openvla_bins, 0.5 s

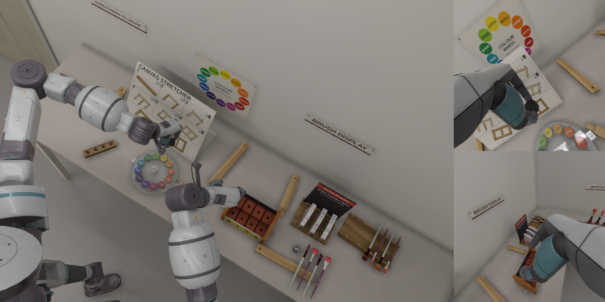R 9 125 1308, 9 -15 98, 94 34 -4, 30, tips 21 23 153, 21 93 155, 9 54 93. L -238 -45 1592, -9 42 90, -65 66 -37, 15, tips 23 -32 153, 23 -79 154, 9 -56 79. Base. Camera 1682, 10 -42 -90

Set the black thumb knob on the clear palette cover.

128 128 128 128 128 128 65 128 128 128 128 128 128 128 128 128 128 128 128 128 128 128 1 128 128 128 128 128 128 128 128 128 130 129 128
